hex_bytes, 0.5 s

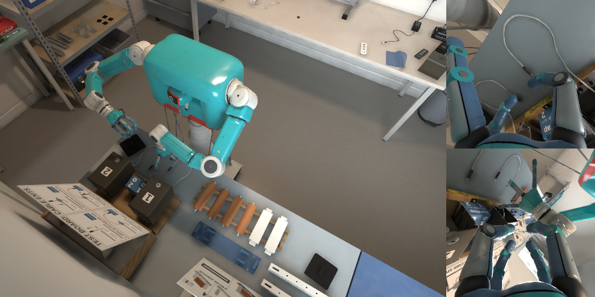R -415 1069 747, 73 52 -45, 39 -85 -35, 30, tips 0 -21 123, 22 0 123, 0 22 123, -21 0 123. L -268 1239 709, 2 100 0, 83 -1 -56, 27, tips 0 23 111, 96 0 108, 0 -17 111, -96 0 109. Base. Camera 1337, 1 85 53, 100 -2 0

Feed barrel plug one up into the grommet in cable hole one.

A0C8977D63DA7CA8F6C3A800800800800800800800800800800800800800800800800800800E0E8007B47D67CA80082A8008587CC81F80081B800800800
